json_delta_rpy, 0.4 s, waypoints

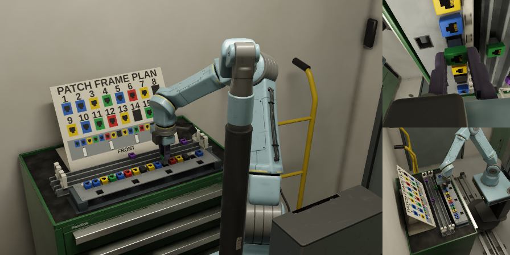R 501 57 82, 0 0 -100, 100 0 0, 25. Base. Camera -705 669 886, 77 -45 -46, -50 -87 1

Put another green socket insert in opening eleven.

{"arm": {"position": {"x": -0.4, "y": 0.0, "z": -5.1}, "rotation": {"roll": 0.0, "pitch": -0.1, "yaw": 0.0}, "grip": 0.00}, "base": {"forward": 0.0, "left": -0.1, "turn_left": 0.0}}
